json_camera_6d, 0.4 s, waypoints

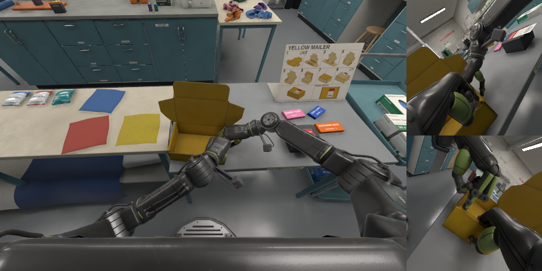R 98 49 695, -28 55 79, -96 -21 -20, 6, tips 15 37 123, 21 57 125, 4 57 124, -12 61 121, -28 59 109. L 84 68 614, 18 29 94, -42 89 -19, 0, tips 21 -44 80, 17 -49 125, 6 -43 74, -10 -40 66, -22 -38 60. Base. Head 0 54. Camera 1430, 0 -59 -81
{"right": {"position": [0.098, 0.049, 0.695], "rotation": [-0.054, 0.808, -0.586, -0.957, -0.209, -0.200], "gripper": 0.006, "thumb": [0.015, 0.037, 0.123], "index": [0.021, 0.057, 0.125], "middle": [0.004, 0.057, 0.124], "ring": [-0.012, 0.061, 0.121], "little": [-0.028, 0.059, 0.109]}, "left": {"position": [0.084, 0.068, 0.614], "rotation": [0.888, 0.362, -0.282, -0.421, 0.887, -0.189], "gripper": 0.000, "thumb": [0.021, -0.044, 0.080], "index": [0.017, -0.049, 0.125], "middle": [0.006, -0.043, 0.074], "ring": [-0.010, -0.040, 0.066], "little": [-0.022, -0.038, 0.060]}, "base": [0.000, 0.000, 0.000], "head": [-0.001, 0.944]}

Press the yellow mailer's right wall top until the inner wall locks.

{"right": {"position": [0.098, 0.050, 0.697], "rotation": [-0.055, 0.806, -0.589, -0.957, -0.211, -0.200], "gripper": 0.000, "thumb": [0.014, 0.040, 0.122], "index": [0.020, 0.053, 0.124], "middle": [0.004, 0.054, 0.122], "ring": [-0.012, 0.061, 0.121], "little": [-0.027, 0.057, 0.109]}, "left": {"position": [0.082, 0.081, 0.631], "rotation": [0.890, 0.364, -0.275, -0.426, 0.879, -0.214], "gripper": 0.000, "thumb": [0.022, -0.045, 0.081], "index": [0.017, -0.048, 0.125], "middle": [0.006, -0.043, 0.075], "ring": [-0.010, -0.040, 0.066], "little": [-0.022, -0.038, 0.060]}, "base": [0.000, 0.000, 0.000], "head": [-0.002, 0.944]}
